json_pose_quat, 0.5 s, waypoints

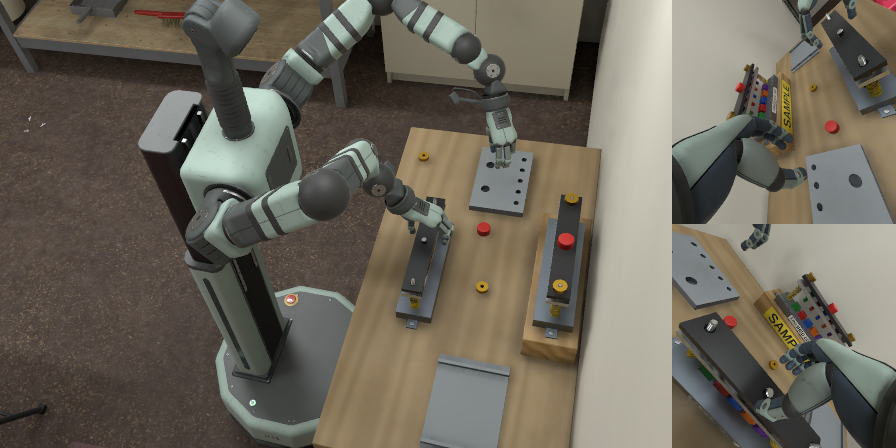R 445 3 146, 0 1 -100, 100 7 0, 57, tips 13 4 104, 18 74 105, 3 74 105, -11 75 103. L 558 233 165, 0 0 -100, -50 86 0, 36, tips 12 -15 104, 21 -64 106, 6 -64 106, -8 -34 55. Base. Camera 685 -955 1461, -27 56 -78, 95 28 -13
{"right": {"position": [0.445, 0.003, 0.146], "rotation": [0.001, -0.683, -0.730, -0.003], "gripper": 0.057, "thumb": [0.013, 0.004, 0.104], "index": [0.018, 0.074, 0.105], "middle": [0.003, 0.074, 0.105], "ring": [-0.011, 0.075, 0.103]}, "left": {"position": [0.558, 0.233, 0.165], "rotation": [0.002, -0.260, 0.966, 0.001], "gripper": 0.036, "thumb": [0.012, -0.015, 0.104], "index": [0.021, -0.064, 0.106], "middle": [0.006, -0.064, 0.106], "ring": [-0.008, -0.034, 0.055]}, "base": [0.000, 0.000, 0.000]}

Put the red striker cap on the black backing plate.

{"right": {"position": [0.512, 0.088, 0.135], "rotation": [0.002, -0.575, -0.818, 0.002], "gripper": 0.058, "ring": [-0.011, 0.075, 0.102]}, "left": {"ring": [-0.008, -0.034, 0.056]}}
